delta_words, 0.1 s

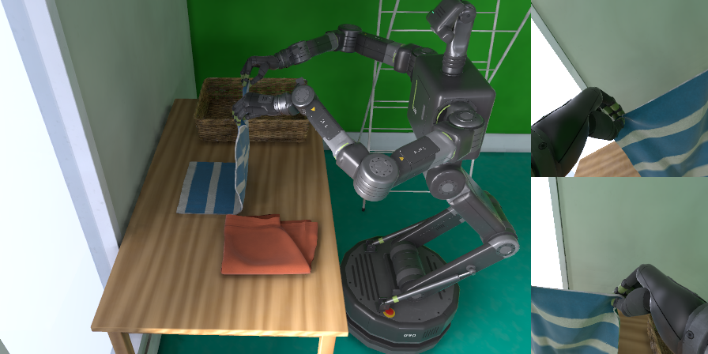R -68 724 1435, -51 67 -53, -85 -47 23, 0, tips 16 38 125, 22 50 126, 3 46 124, -13 47 122, -27 49 110. L -72 723 1207, -53 81 25, 83 56 -7, 0, tips 15 -47 121, 20 -62 126, 4 -58 126, -12 -52 122, -28 -54 109. Base. Camera 1080, 0 62 78, 100 0 0

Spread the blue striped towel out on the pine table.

R right 4 down 3t504534483i497479490m502494496l500500500 L right 4 down 3 near 1t505479489i500519493m501510495r500500500 B500500500
